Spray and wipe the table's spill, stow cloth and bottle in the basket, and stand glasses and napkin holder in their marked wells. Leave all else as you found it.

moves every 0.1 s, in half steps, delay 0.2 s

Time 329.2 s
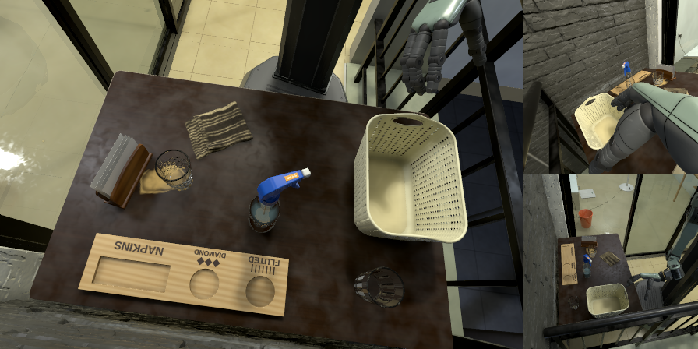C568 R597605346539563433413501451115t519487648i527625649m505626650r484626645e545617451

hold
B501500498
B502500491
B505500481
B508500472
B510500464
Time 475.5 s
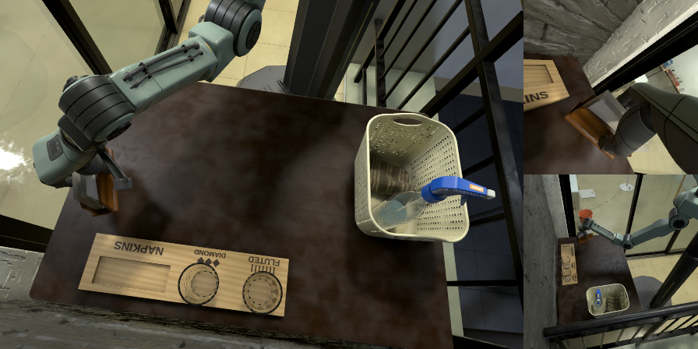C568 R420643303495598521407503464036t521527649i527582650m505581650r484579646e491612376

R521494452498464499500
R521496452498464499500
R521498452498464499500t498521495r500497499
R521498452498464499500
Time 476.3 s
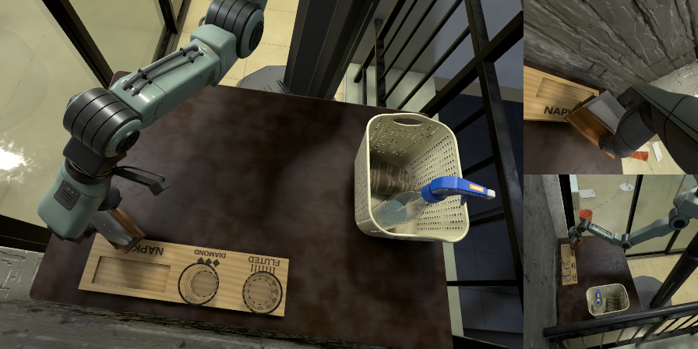C568 R430643281485598516441504419036t520527649i527581650m505581650r484580646e492608372

R522510450498464499500
R521512446498464499500
R522516444498464499500
R522518442498466499500
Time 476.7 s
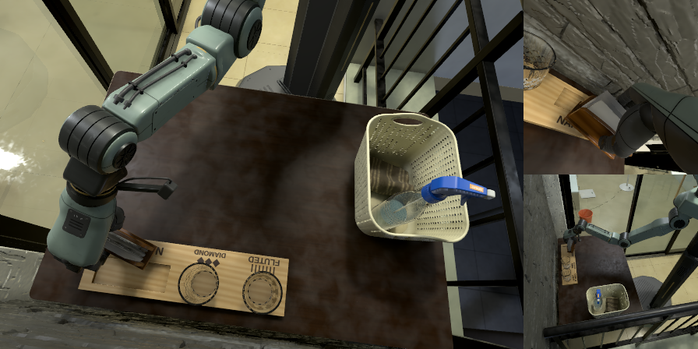C568 R434645269481598511466504406036t520527649i527581650m505581650r484580646e491603367

R519518452498474499500
R514512462498482499500
R508506480498490499500
R502500494
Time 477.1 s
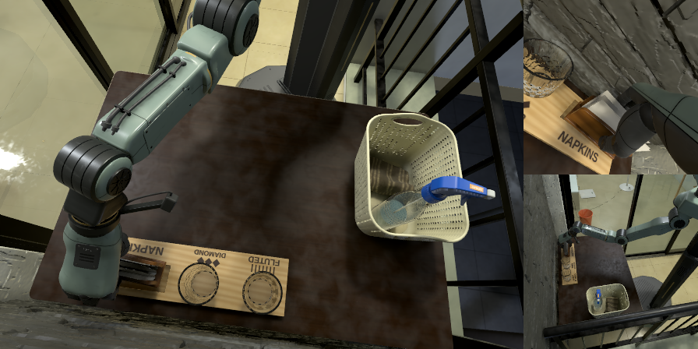C568 R438649258479598507486504401036t520527649i527581650m505581650r484580646e489595361

hold
hold
hold
hold
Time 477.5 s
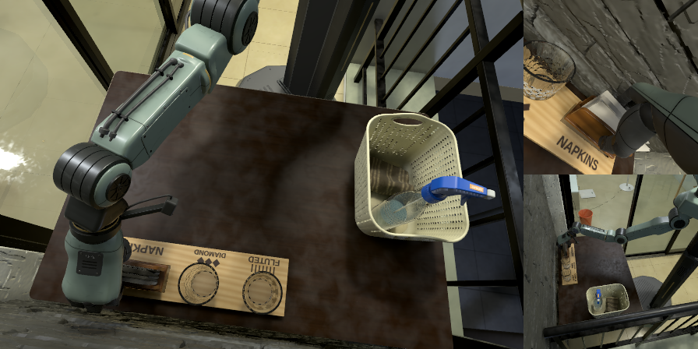C568 R439649257479598506487503401036t520527649i527581650m505581650r484580646e489595361

hold
hold
R500500500498500499500
R501504503492496500500
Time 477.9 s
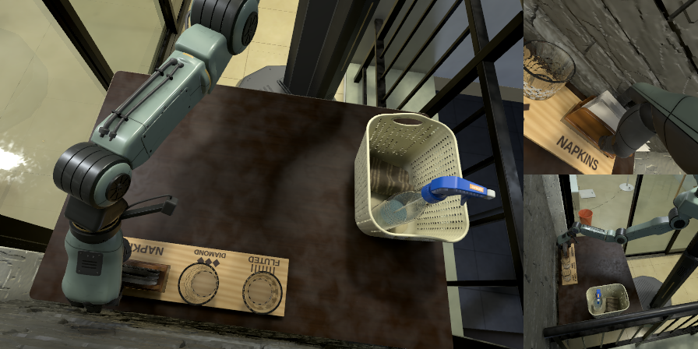C568 R439649257479598506487503401036t520527649i527581650m505581650r484580646e489595361

R501508504485494500500
R499510504483494501500
R499510502489496501500
R499512502496498499500
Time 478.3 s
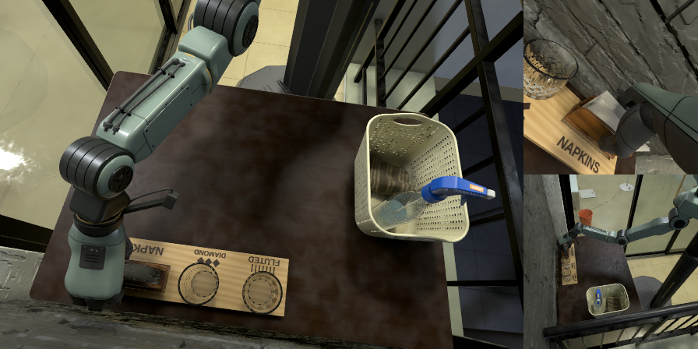C568 R439651257479598496491494401036t520527649i527581650m505581650r484580646e489601366

R500508500
R501504504
R502500507
R502500507
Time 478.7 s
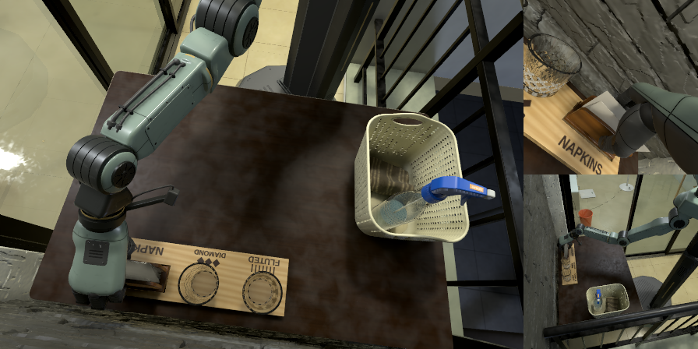C568 R439653258480598494492492401036t520527649i527581650m505581650r484580646e489602367

R501500504502500501500
R500500500506500500500
R499502496511500499500
R498504493515500498500
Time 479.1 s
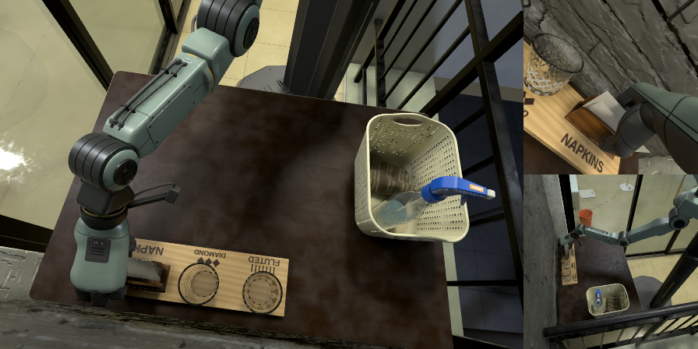C568 R439653258480598496491494401036t520527649i527582650m505581650r484580646e489602367

R499506491515500498500
R500506494509500499500
R501504496504498499500
hold
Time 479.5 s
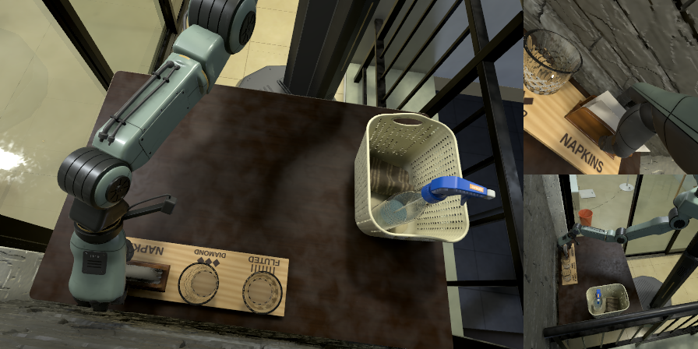C568 R438655257481598505491503400036t520527649i527581650m505581650r484580646e487594361

hold
hold
Rt499517497i499490498m500496499r501497499
R500502500t500506499i500496499m500499499r500499500
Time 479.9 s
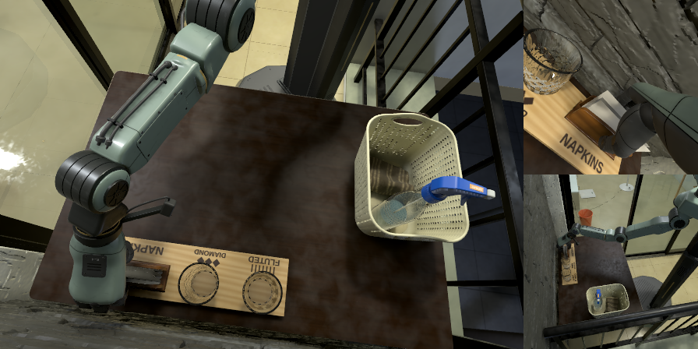C568 R438655257481598506492504400036t520526649i527581650m505581650r484580645e487593360

Rt500499500i501500500m500501500r500501500
Ri501501500
Ri500501500m500501500r500501500
Rt500499500i500501500m500501500r500501500
Rt500498500i500503500m500503500r500503500
Rt500494500i500508500m500508500r500508500
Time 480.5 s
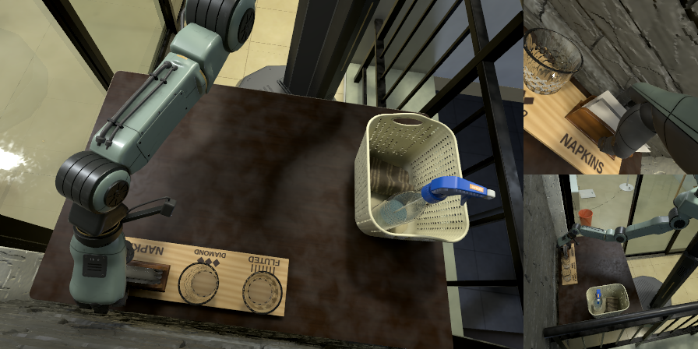C568 R438655257481598506492504400040t520524649i528584650m505583650r484581646e487592360

Rt500492500i500510500m500510500r500513500
Rt500492500i499511500m500511500r500513500
Rt500496500
Ri500503500
hold
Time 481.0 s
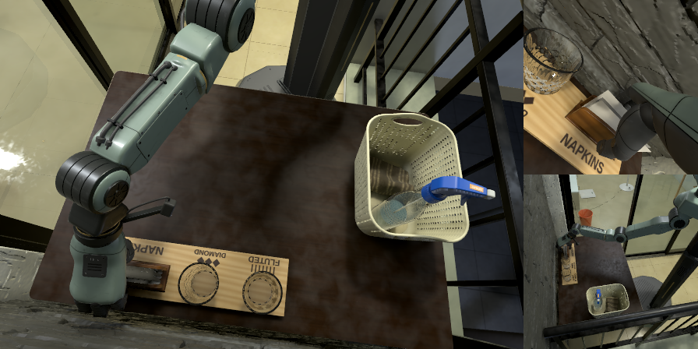C568 R438655257481598506492504400060t520516649i527595650m505594650r484595646e487592360

hold
R501496498
R505478497
R509456499
R513440498
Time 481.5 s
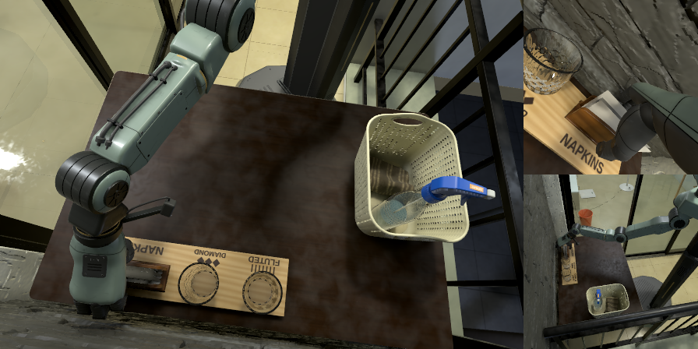C568 R438655257481598506492504400062t520515649i528597650m505596650r484597646e487592360

R513430498
R514432509496500501500
R514438521492500500500
R514444529489498501500
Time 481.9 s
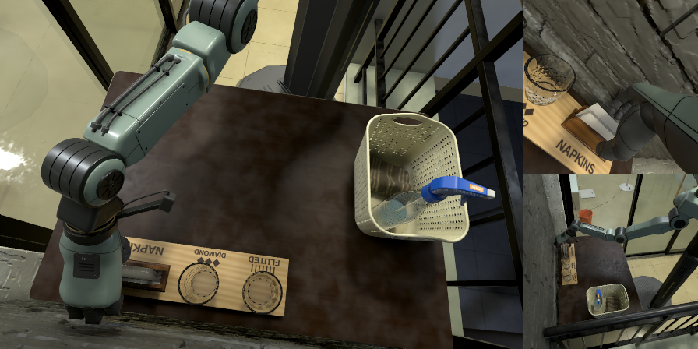C568 R441640256480598505492503400062t520515649i528597650m505597650r484597646e489595361

R514446536487498502500
R518452543485498502500
R520454550484496503500t500498500i500502500m500503500r500503500
R523454555482494505500t500494500i500506500m500506500r500506500
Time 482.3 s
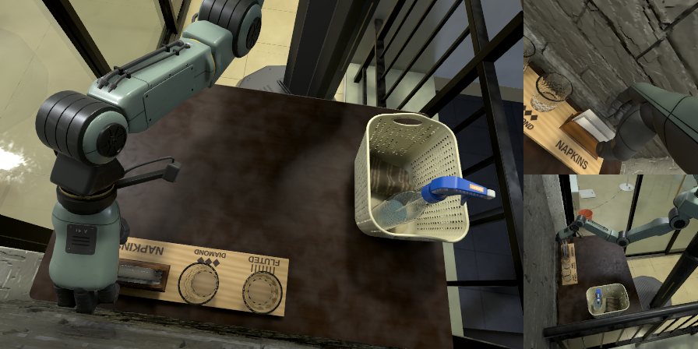C568 R445628263479598495493493400062t520515649i528597650m505597650r484597646e492605369

R523454560480496504500t500491500i500509500m500509500r500509500
R524454564480496502500t500489500i500511500m500510500r500511500
R525450569482496503500t500489500i500511500m500511500r500511500
R522456557486496504500t500489500i500511500m500511500r500511500
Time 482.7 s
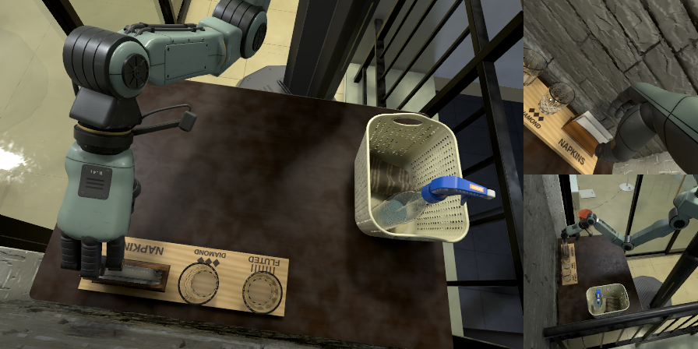C568 R450617274476595479497478403076t520509649i528604650m505604650r484604646e495617381

R514466542491496501500t500489500i500511500m500511500r500511500
R507480523t500489499i500510499m500511500r500511500
R502494507500500500500t500491499i500508499m500510500r500509500
Rt500494499
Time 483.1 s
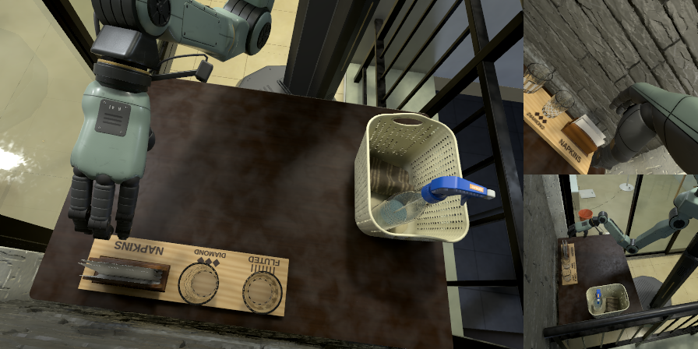C568 R454608285474591469501468405105t519494649i528619650m505617650r484619646e497621387

hold
hold
hold
hold
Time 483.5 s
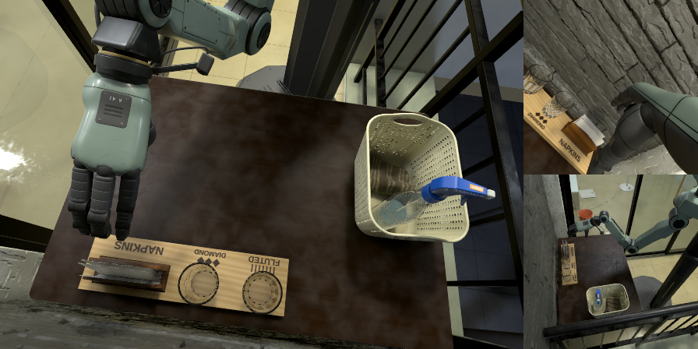C568 R454608285474591469500468405115t519487648i528625649m505625650r484626646e497621387

hold
hold
hold
hold
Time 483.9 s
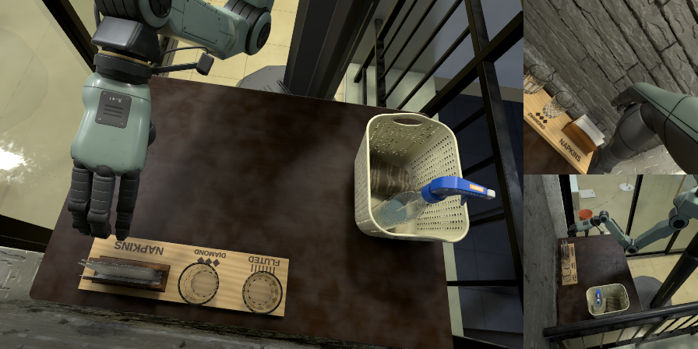C568 R454608285474592469500468405115t519487647i528625649m505626650r484626646e497621387

hold
hold
hold
hold
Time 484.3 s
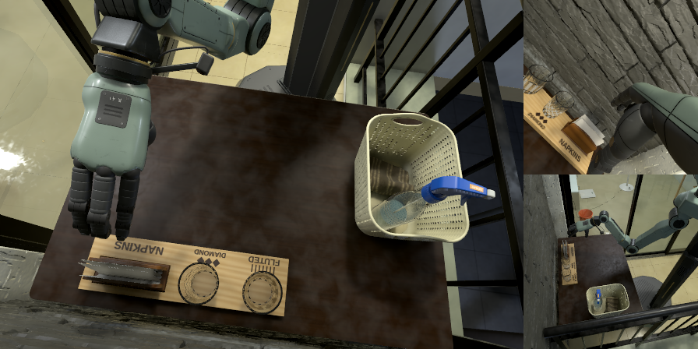C568 R454608285474592469500468405115t519487647i528625649m505626650r484626646e497621387

done
